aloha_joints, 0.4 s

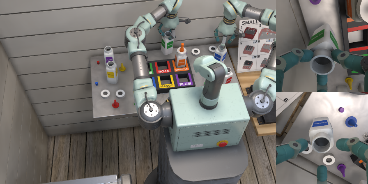R joints 113 38 -113 90 -102 98 100, 541 -236 177, 0 0 -100, -12 99 0, 51, tips 0 -33 146, 29 17 147, -29 17 147. L joints 101 8 -93 60 -122 111 -147, 624 44 190, 10 3 -99, -95 -30 -11, 31, tips 0 24 146, 20 -12 146, -20 -11 146. Torso joints 394. Base. Camera -661 318 1497, 58 -5 -81, -11 -99 -2
[1.761, 0.142, -1.632, 1.051, -2.125, 1.943, -2.559, 0.22, 0.000, 0.024, 0.146, 0.020, -0.012, 0.146, -0.020, -0.011, 0.146, 1.972, 0.659, -1.974, 1.570, -1.778, 1.714, 1.754, 0.36, 0.000, -0.033, 0.146, 0.029, 0.017, 0.147, -0.029, 0.017, 0.147, 0.394, 0.000, 0.000, 0.000]

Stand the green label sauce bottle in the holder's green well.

[1.790, 0.399, -1.550, 1.419, -2.250, 2.192, -1.761, 0.12, 0.000, 0.009, 0.139, 0.001, -0.001, 0.135, -0.001, 0.000, 0.135, 1.968, 0.660, -1.974, 1.570, -1.779, 1.711, 1.755, 0.36, 0.000, -0.033, 0.147, 0.029, 0.017, 0.147, -0.029, 0.017, 0.147, 0.395, 0.000, 0.000, 0.000]
